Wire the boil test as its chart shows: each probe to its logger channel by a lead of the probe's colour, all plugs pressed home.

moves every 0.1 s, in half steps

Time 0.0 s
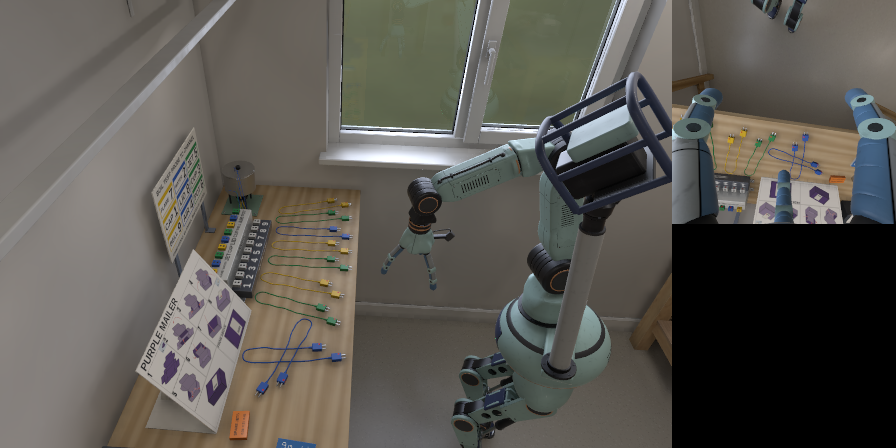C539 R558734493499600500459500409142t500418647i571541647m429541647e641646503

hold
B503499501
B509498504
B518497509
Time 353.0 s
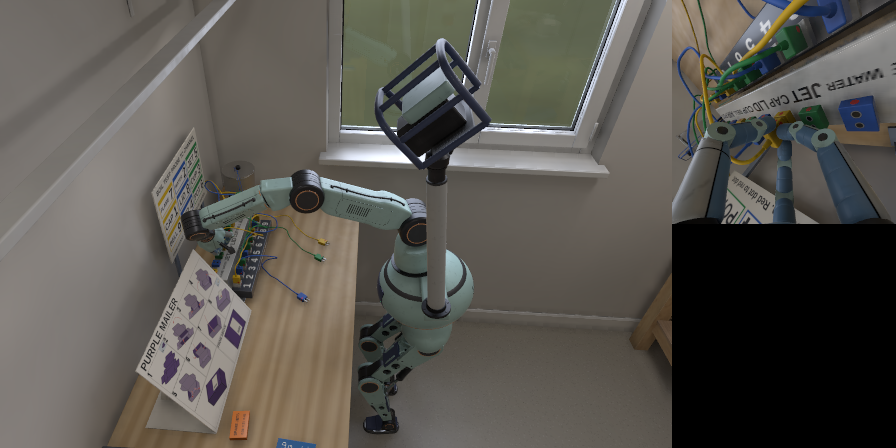C539 R403774561507582557412532466011t500481645i500499642m483511645e481701538

hold
hold
R500502506t500513495i489495492m515487491
R500506506t500509497i492496495m511490494
Rt500503499i497499498m504497498
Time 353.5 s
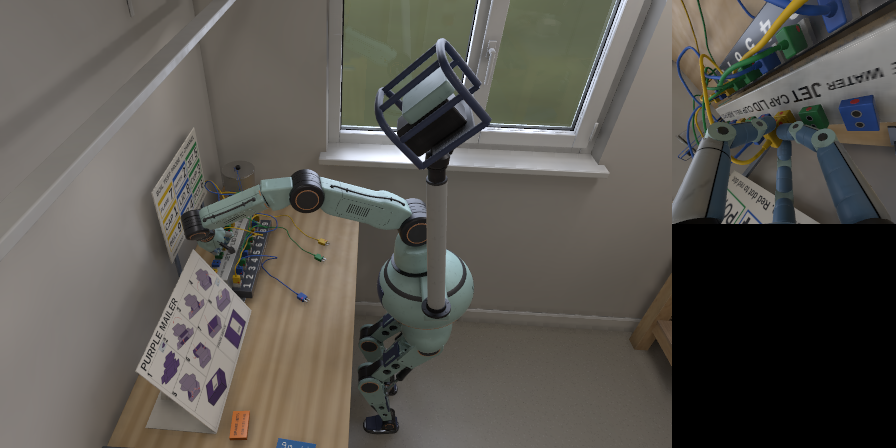C539 R403774561507582557412532465011t500480645i500499642m483510646e481700538

Rt500499499i501501500m499501500
Rt500497499i503502500m498502500
Rt500495500i505503501m496502500
Rt500491501i521513503m493503500
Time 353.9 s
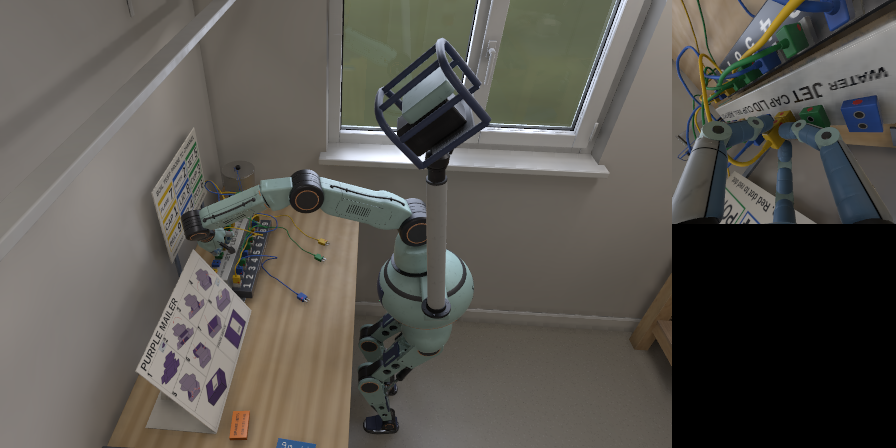C539 R403774562507582558412532466018t500476645i504501642m480513646e481701538

Rt500491502i525515504m494502501
Rt500497501i520513503m498500501
R501502498498500499500t500501501i519512505m500500501
R501500498485500499500i518512504
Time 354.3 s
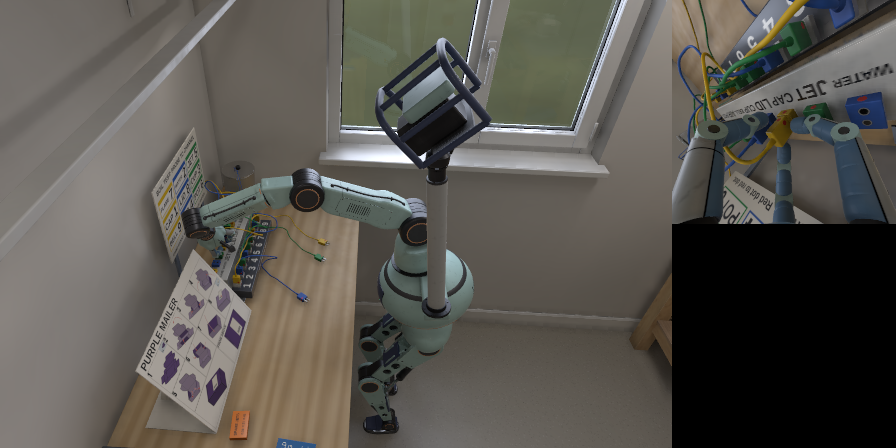C539 R403773562507583556412531465033t500472647i516509643m476514647e481700538

R499494497472500501500i519512505
R499482496463500504500i518511504
R498474487461500503500i516510504
R500472483474500502500i508505502
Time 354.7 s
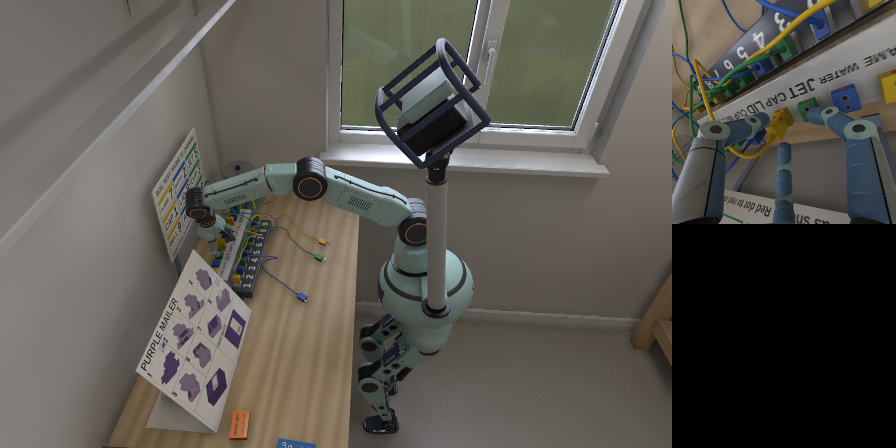C539 R403770560505594534411520458047t500472647i534520648m477514647e484694544

R499472478t500497500i496498500m497501500
R504458465i492495499
R512444458499498497500i492495499
R536442468495490490500
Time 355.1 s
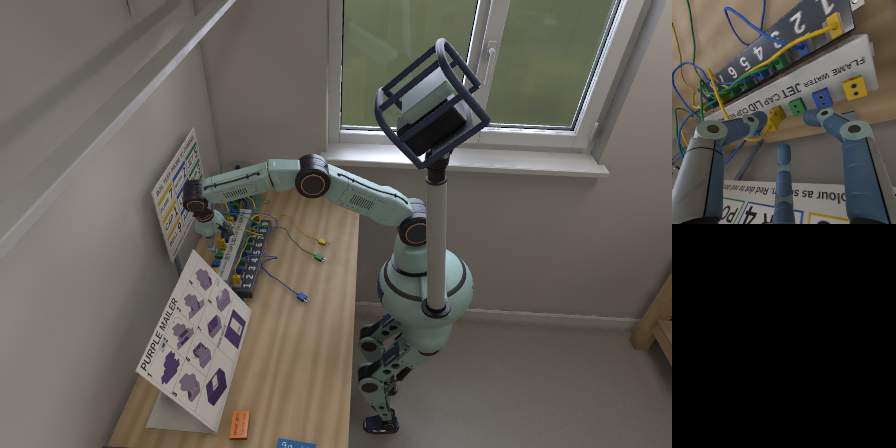C539 R405760553506595531412520456046t500470647i528516647m474515647e486690542

R561454489491482482500
R583472516484472473500
R600488536478464465500
R609496546474460464500
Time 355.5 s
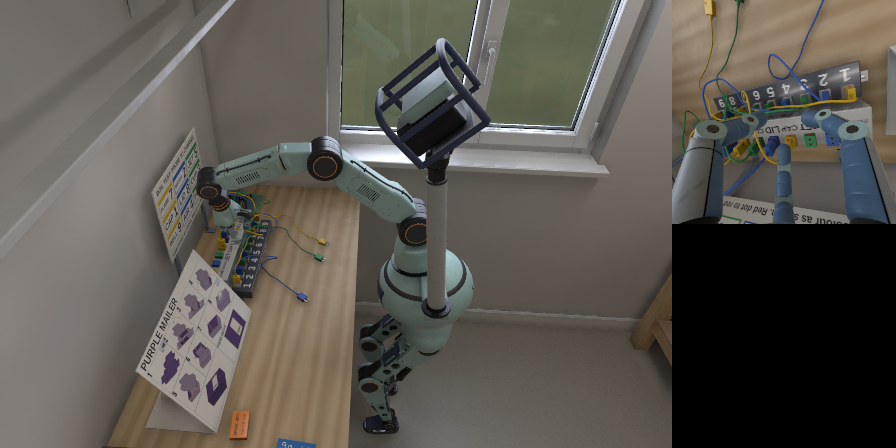C539 R424755557519595523430530435045t500470647i527516647m474515647e495677546

R609500546472462465500
R609508546467464467500
R605518545464466469500
R599536543460470469500
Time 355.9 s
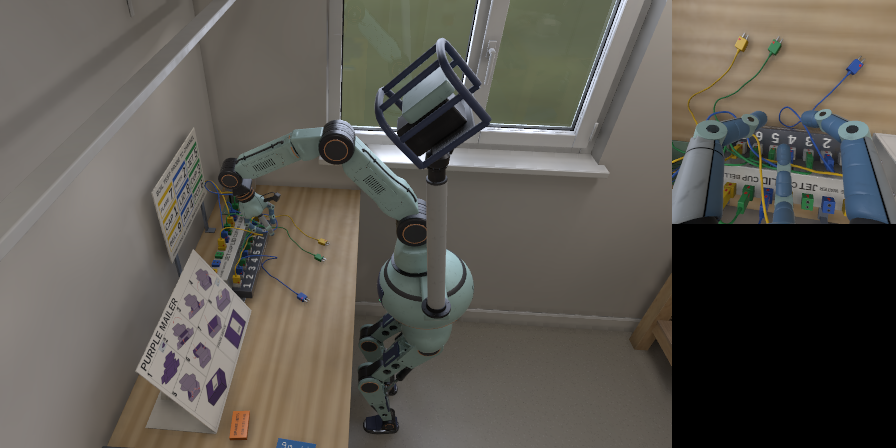C539 R448758566537593507457524413045t500470647i527516647m474515647e504668553

R596552542457472470500
R594564541453476471500
R590566540452480475500
R591568542448484480500
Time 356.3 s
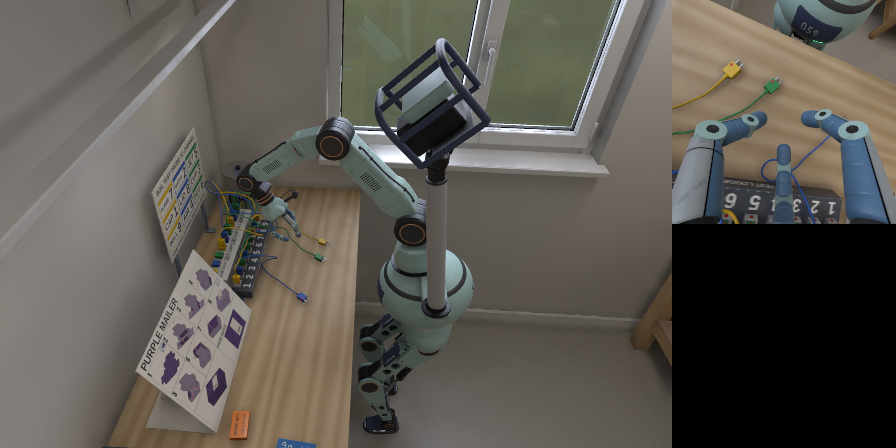C539 R468771574555582484476497403045t500470647i527516647m474515647e503670562

R592568540446488486500
R591566538450494491500
R583562535458498494500
R559544527473498497500
